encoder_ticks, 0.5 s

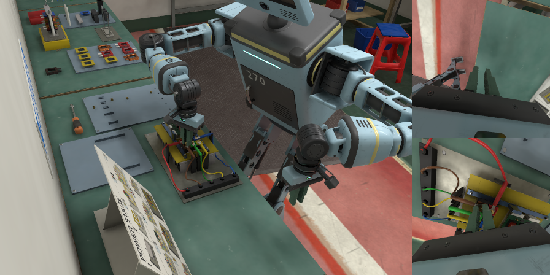R joints 108 23 -93 105 84 -87 65, 444 -57 97, 0 0 -100, 30 -95 0, 9. L joints 124 79 -102 120 -90 87 -65, 400 393 144, 1 0 -100, 96 -28 1, 15. Torso joints 432. Base. Camera 1088 751 911, -53 -59 -61, -76 65 3
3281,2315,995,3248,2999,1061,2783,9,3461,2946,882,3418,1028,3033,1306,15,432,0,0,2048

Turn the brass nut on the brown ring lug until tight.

3253,2315,1027,3247,2982,1035,3549,0,3461,2947,883,3418,1028,3034,1306,15,432,0,0,2048
